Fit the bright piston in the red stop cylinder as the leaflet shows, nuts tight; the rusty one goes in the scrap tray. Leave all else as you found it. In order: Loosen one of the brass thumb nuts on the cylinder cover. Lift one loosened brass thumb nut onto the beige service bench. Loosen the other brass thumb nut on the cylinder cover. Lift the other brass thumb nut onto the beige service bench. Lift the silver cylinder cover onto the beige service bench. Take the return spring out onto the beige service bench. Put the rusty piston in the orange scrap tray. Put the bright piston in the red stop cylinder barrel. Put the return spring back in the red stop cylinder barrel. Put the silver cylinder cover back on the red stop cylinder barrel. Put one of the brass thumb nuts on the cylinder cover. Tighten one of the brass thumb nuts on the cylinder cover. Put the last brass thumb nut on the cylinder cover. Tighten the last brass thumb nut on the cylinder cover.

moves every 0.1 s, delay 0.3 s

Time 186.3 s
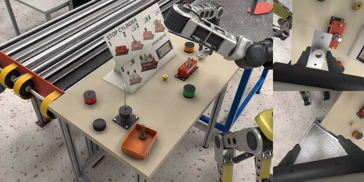C543 R651654549500600500401500484110e721610535 L574690524501600500422500563045e534620468

L486516502
L495517501
L499510500500500500500
hold
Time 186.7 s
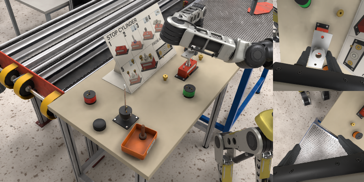C543 R651654549500600500401500484110e721610535 L565695525500600500422500563045e531626463

L500500500
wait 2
L500503500
L500507500
L500509500
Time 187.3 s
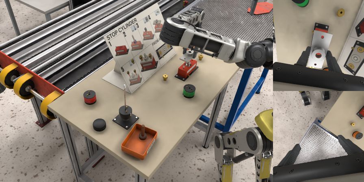C543 R651654549500600500401500484110e721610535 L564697525500600500422500563045e531626463

L501509500
L501509500
L500509500
L500509500
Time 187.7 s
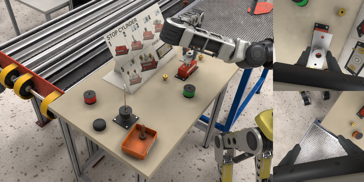C543 R651654549500600500401500484110e721610535 L564701525500600500422500563045e531627464

L500510500
L500510500
L500508500
L500504500
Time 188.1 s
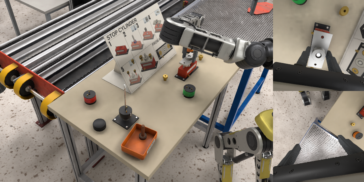C543 R651654549500600500401500484110e721610535 L565705525500600500422500563045e531627465

L500501500
hold
hold
L500500500
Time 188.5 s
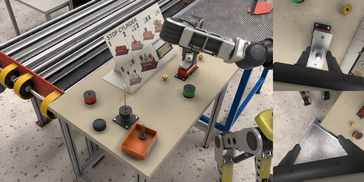C543 R651654549500600500401500484110e721610535 L565708525500600500422500563045e531628466

L500502500
L500504500
L500506500
L500507500
L500506500
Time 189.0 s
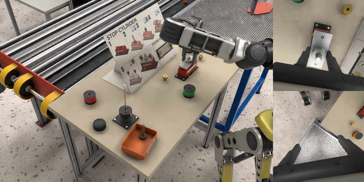C543 R651654549500600500401500484110e721610535 L564709525500600500422500563045e531628466

L500503500
hold
hold
L500502500500500500515
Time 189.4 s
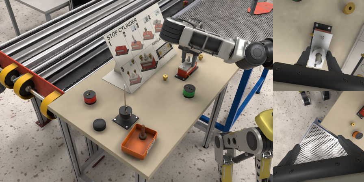C543 R651654549500600500401500484110e721610535 L564711525500600500422500563045e531628467

hold
hold
hold
hold
hold
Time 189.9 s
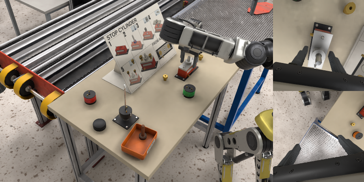C543 R651654549500600500401500484110e721610535 L564712525500600500422500563060e531628467

L500486500e499501495
L501472501500499500497e499498492
L504463505500494500500
L509462511500486500495
L520476525500471500500
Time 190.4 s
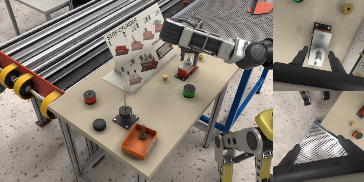C543 R651654549500600500401500484110e721610535 L565705525500600500422500562057e531628465

L530493536499457500494
L534501541499451500500
L533504541500451500496e531486549
L529514535501459500500e527497542
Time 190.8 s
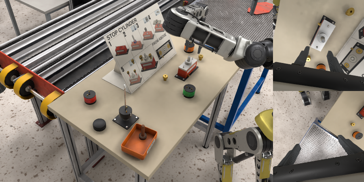C543 R651654549500600500401500484110e721610535 L573695535500600500403500525046e538618477

L522525527501468500500
L513531516501481500500
L505530506501492500500
L500518501
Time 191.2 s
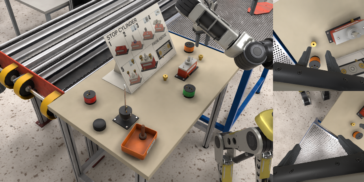C543 R651654549500600500401500484110e721610535 L586702551500600499408499460042e550615496

L499506500
hold
hold
L500500500
